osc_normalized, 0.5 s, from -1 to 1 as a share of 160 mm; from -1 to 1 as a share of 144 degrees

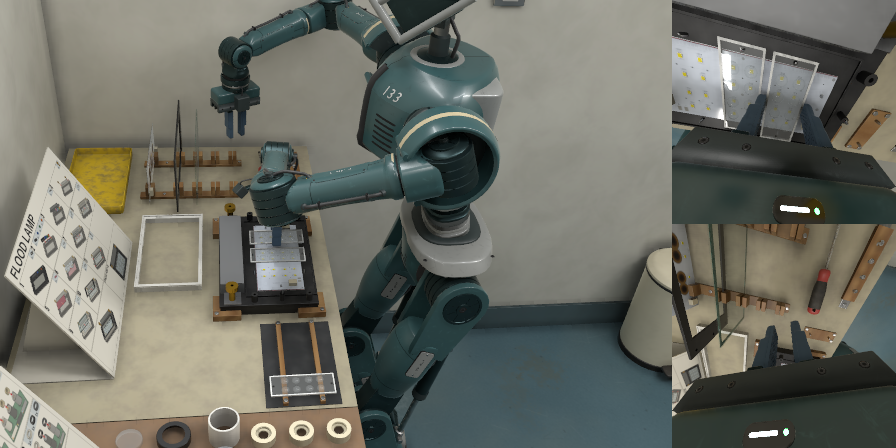R 401 -368 178, 1 -1 -100, -90 -44 -1, 20. L 315 -112 52, 0 1 -100, -1 -100 -1, 49. Base. Camera 428 1299 1124, -14 -79 -59, -99 13 7

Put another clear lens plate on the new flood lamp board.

[0.000, 0.000, 0.000, 0.000, 0.000, 0.000, 0.64, -0.003, 0.000, -0.022, -0.001, 0.001, 0.001, -0.07, 0.000, 0.000, 0.000]
